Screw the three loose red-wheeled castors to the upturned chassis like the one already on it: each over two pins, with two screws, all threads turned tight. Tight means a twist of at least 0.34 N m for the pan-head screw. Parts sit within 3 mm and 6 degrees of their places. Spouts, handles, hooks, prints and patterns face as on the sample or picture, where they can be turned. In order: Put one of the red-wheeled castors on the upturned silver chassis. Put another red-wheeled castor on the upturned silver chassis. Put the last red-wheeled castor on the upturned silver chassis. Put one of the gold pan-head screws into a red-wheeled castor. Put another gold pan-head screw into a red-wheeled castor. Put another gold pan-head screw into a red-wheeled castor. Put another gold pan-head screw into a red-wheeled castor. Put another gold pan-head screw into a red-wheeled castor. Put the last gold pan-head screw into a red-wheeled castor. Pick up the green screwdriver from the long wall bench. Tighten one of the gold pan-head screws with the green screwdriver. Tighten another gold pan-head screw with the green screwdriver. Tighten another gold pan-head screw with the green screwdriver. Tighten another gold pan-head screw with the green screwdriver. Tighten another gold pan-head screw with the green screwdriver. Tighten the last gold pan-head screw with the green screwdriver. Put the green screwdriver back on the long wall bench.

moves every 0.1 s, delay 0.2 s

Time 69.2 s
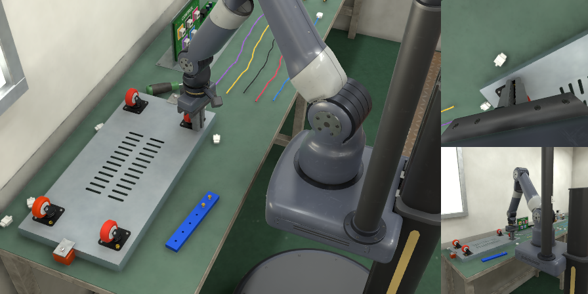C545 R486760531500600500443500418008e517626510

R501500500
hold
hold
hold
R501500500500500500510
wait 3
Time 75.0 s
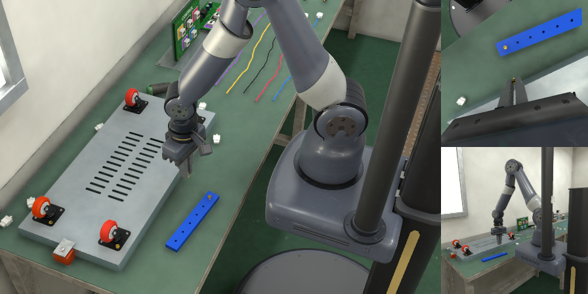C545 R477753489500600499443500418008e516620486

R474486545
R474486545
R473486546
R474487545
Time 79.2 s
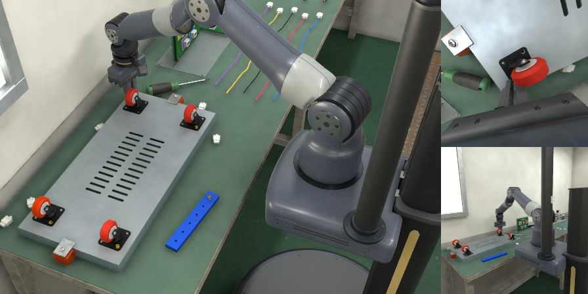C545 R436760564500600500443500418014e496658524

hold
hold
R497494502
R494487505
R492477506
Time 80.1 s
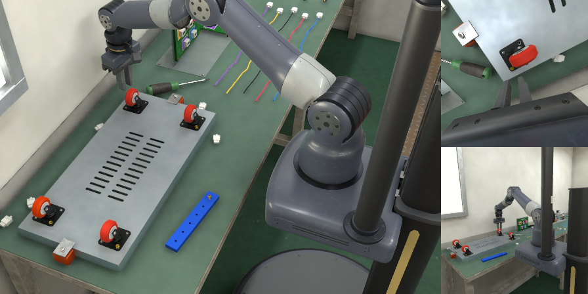C545 R432746567500600500443500418018e497655523

R520482466
R527496459
R529505459
R530508458
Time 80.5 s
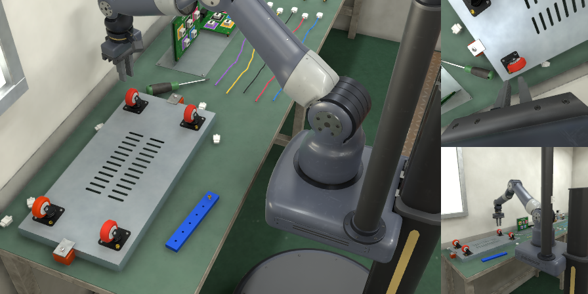C545 R438737557500600500443500418018e501644518

R530508457
R530508457
R529508458
R529508459
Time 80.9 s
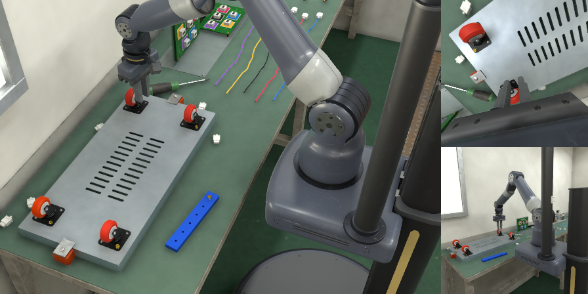C545 R450741538500600500443500418018e508632509

R530508457
R530508458
R530508458
R529508459
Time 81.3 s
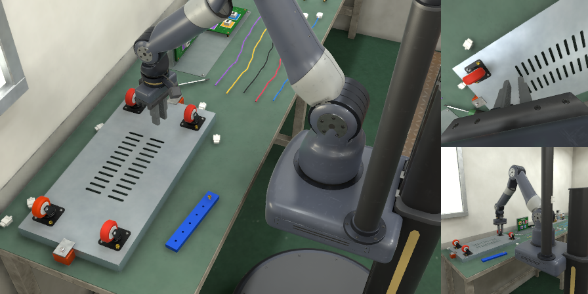C545 R465745517500600500443500418018e515623498

R529508458
R529508458
R530509457
R530509457
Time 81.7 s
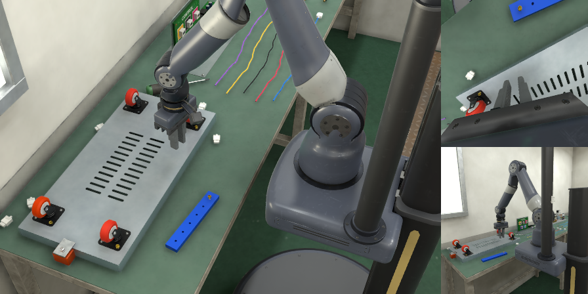C545 R476749501500600500443500418018e518619491

R530508458
R528508459
R526509462
R519511474
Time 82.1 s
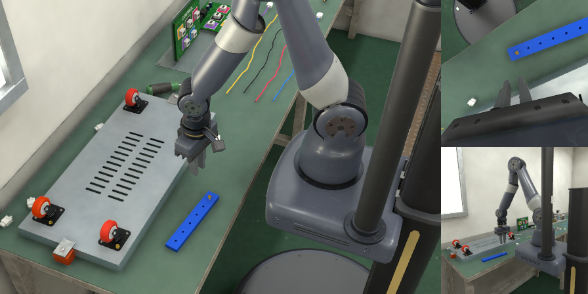C545 R490753481500600501443500418018e521617480

R511513486
R505509494
hold
hold
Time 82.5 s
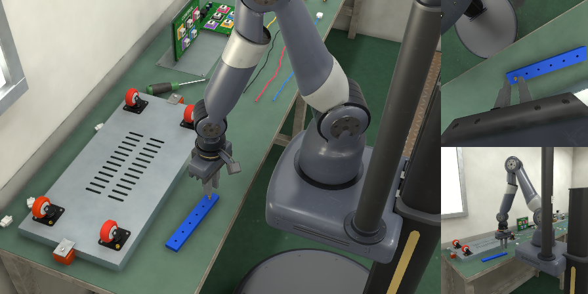C545 R496758473500600500443500418018e518618475

hold
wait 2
R500500501
hold
R500500501
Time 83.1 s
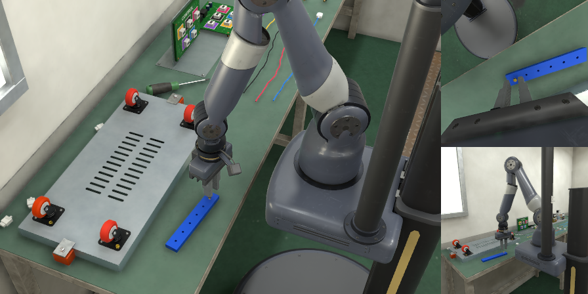C545 R496758473500600500443500418018e518618475

hold
hold
R501507501
R501514501
R500516501
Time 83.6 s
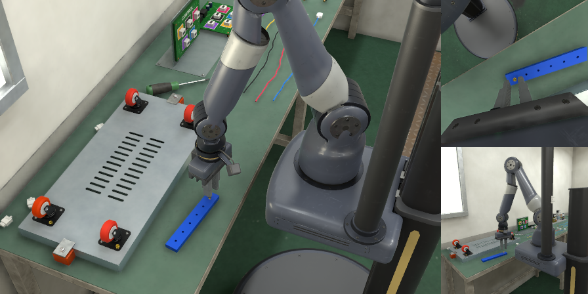C545 R495758473500600500443500418018e518618475

R500513501
R501507500
R501502500
hold
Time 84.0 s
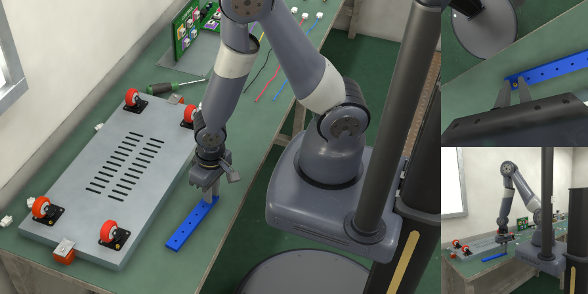C545 R495765473500600500443500418018e511623474

hold
R501499501500500500482
hold
hold
R500500500
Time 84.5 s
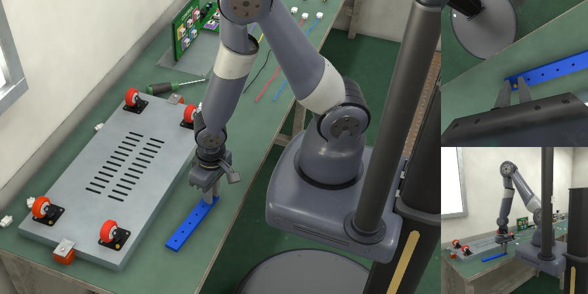C545 R496765473500600500443500418012e510623474

hold
hold
hold
R500489502
R497479506
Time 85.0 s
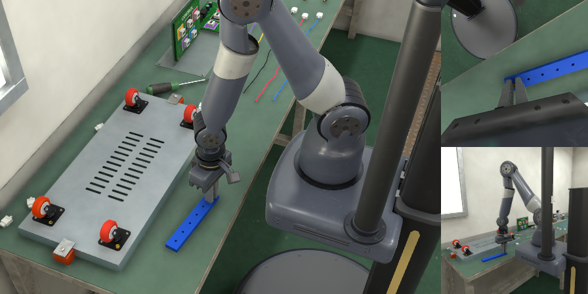C545 R495765473500600500443500418008e510623474

R488481521
R477489536
R472493544
R472494546
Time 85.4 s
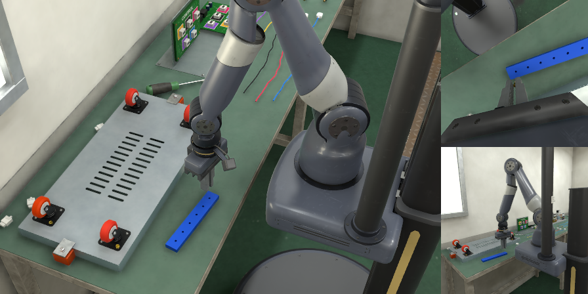C545 R491758479500600500443500418008e516619478

R472495547
R471495546
R471495546
R472494545
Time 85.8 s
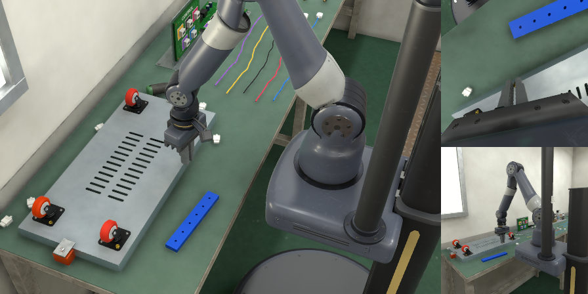C545 R479756499500600499443500418008e515621489

R472494545
R471494546
R471495546
R472495546
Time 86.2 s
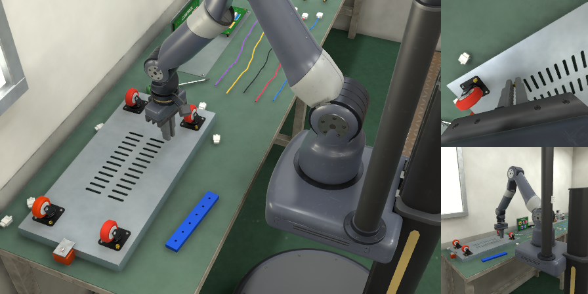C545 R464753521500600499443500418008e510627502

R472494545
R472495543
R477504534
R483513524
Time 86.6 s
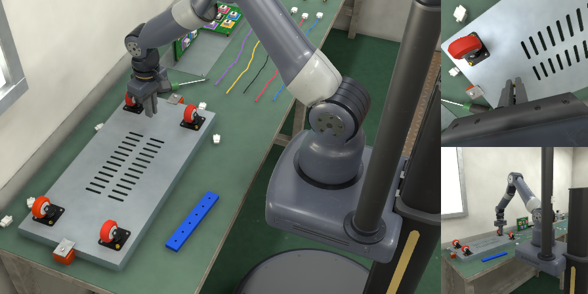C545 R451751541501600499443500418008e505636511

R488514515
R491511508
R496505503
hold
